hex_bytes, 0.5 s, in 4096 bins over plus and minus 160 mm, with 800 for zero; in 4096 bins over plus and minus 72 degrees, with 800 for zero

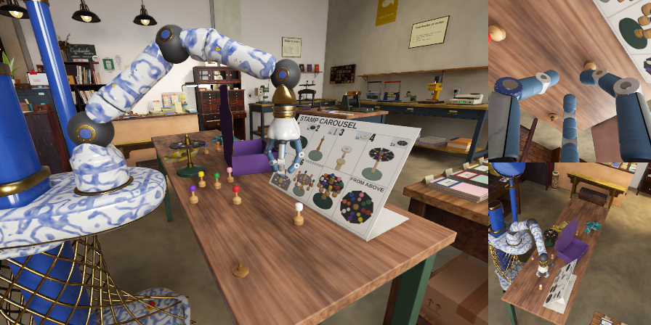R 102 224 599, -1 100 0, 71 1 -70, 31, tips 0 -24 146, 20 11 146, -20 12 146. Base. Camera 1191, -1 32 95, 100 4 0

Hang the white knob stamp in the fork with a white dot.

79EAA8A628068087F0C84800800800800800800800800800800800800
